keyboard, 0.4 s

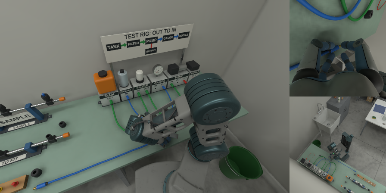R 131 607 291, 63 74 23, 74 -48 -48, 34, tips 0 -26 157, 27 0 158, 0 27 157, -26 0 157. Base. Head -4 47. Camera 635, 0 73 68, 100 0 0

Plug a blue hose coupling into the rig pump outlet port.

> a3 f3 s1 x21 thumb 0 9 -4 index -13 0 -5 middle 0 -12 -5 ring 12 0 -5
